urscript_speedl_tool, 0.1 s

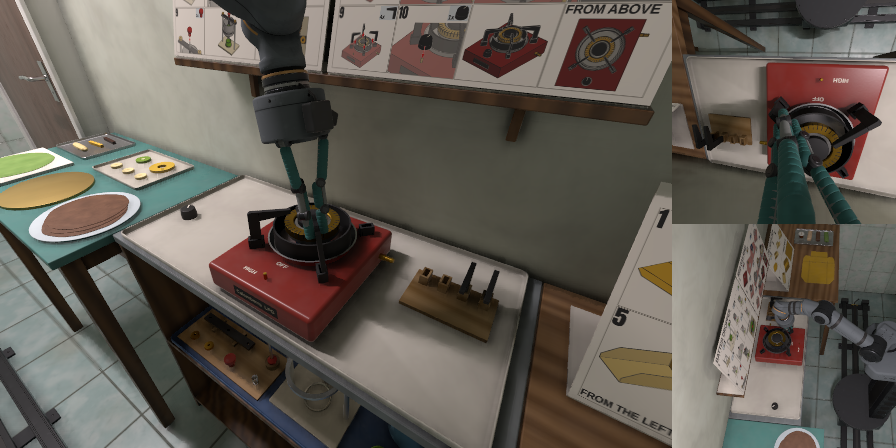R -35 280 407, 16 95 -25, -97 11 -20, 14. Base. Camera 434, 0 56 83, 100 0 0

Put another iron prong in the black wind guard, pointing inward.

speedl(in_tool([-0.012, 0.012, -0.003, 0.00, 0.00, 0.00]), a=5)
rq_move(254)
set_base([0.000, 0.000, 0.00])
